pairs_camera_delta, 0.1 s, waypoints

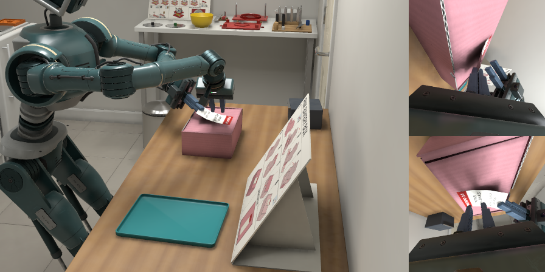R 42 -89 1792, 10 58 81, -98 -6 16, 20. L -16 -88 1839, 65 61 -45, 45 -79 -41, 0. Base. Camera 723, 0 -93 -38

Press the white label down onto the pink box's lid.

R: position x=+4 y=+5 z=+21 rotation rx=-0.7 ry=+0.0 rz=+0.2 | L: position x=-4 y=+10 z=+4 rotation rx=-0.2 ry=+0.1 rz=-0.1 grip=-1 | base forward=-1 left=+0 turn_left=+0.0
